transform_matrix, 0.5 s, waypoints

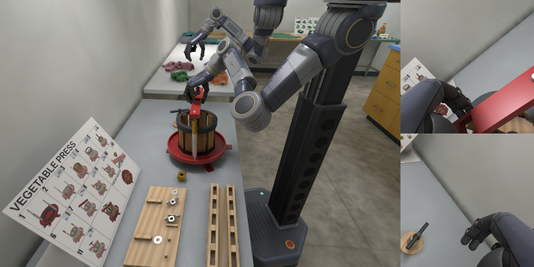R 341 -461 362, 0 0 -100, 99 12 0, 46, tips 15 16 124, 24 77 125, 7 77 125, -10 40 66, -22 39 60. L 396 -102 282, 1 1 -100, -97 26 0, 31, tips 15 -24 124, 23 -70 125, 6 -70 125, -10 -43 56, -22 -42 51. Base. Camera 548 718 666, -17 -82 -55, -98 19 1
right matrix: -0.120 0.993 0.000 0.341 0.993 0.120 0.003 -0.461 0.003 0.000 -1.000 0.362; gripper: 0.046; thumb: 0.015 0.016 0.124; index: 0.024 0.077 0.125; middle: 0.007 0.077 0.125; ring: -0.010 0.040 0.066; little: -0.022 0.039 0.060
left matrix: -0.259 -0.966 0.006 0.396 -0.966 0.260 0.014 -0.102 -0.015 -0.003 -1.000 0.282; gripper: 0.031; thumb: 0.015 -0.024 0.124; index: 0.023 -0.070 0.125; middle: 0.006 -0.070 0.125; ring: -0.010 -0.043 0.056; little: -0.022 -0.042 0.051
base: 0.000 0.000 0.000

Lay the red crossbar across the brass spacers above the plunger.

right matrix: -0.120 0.993 0.000 0.340 0.993 0.120 0.002 -0.461 0.002 0.000 -1.000 0.362; little: -0.021 0.039 0.060
left matrix: -0.261 -0.965 0.007 0.395 -0.965 0.261 0.013 -0.102 -0.015 -0.003 -1.000 0.270; gripper: 0.016; thumb: 0.017 -0.046 0.118; index: 0.023 -0.059 0.122; middle: 0.006 -0.059 0.121; ring: -0.011 -0.042 0.056; little: -0.021 -0.041 0.052
